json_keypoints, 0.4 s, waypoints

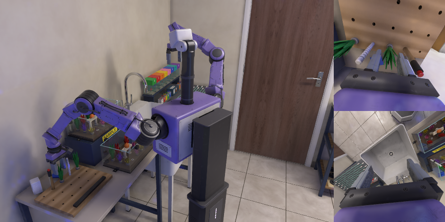R 473 -347 538, 0 0 -100, 0 100 0, 94. L 510 510 83, 0 0 -100, -38 92 0, 46. Base. Camera -699 858 929, 66 -63 -41, -70 -72 -1
{"right": {"points": [473.4, -347.2, 657.8, 473.4, -404.2, 537.8, 473.4, -290.2, 537.8]}, "left": {"points": [510.0, 510.1, 202.7, 497.5, 540.7, 82.7, 522.5, 480.0, 82.6]}, "base": [0.0, 0.0, 0.000]}

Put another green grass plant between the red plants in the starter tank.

{"right": {"points": [473.4, -347.4, 657.8, 473.4, -404.4, 537.8, 473.4, -290.4, 537.8]}, "left": {"points": [509.6, 510.0, 203.5, 499.9, 534.2, 83.6, 519.5, 486.4, 83.5]}}
